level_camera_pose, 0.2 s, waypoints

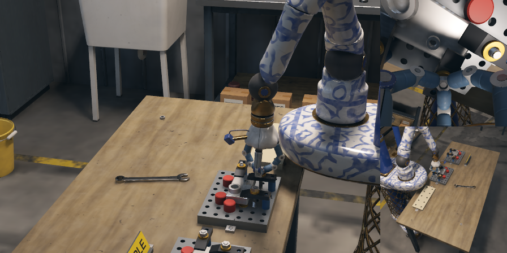R 171 868 1484, 0 100 1, 30 -1 96, 12, tips 0 -14 132, 12 7 132, -12 7 132. Base. Camera 944, -1 44 90, 100 2 0
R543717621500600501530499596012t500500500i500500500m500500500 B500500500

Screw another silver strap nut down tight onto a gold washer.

R543717621500600501560499580000t500501499i497499499m502499499
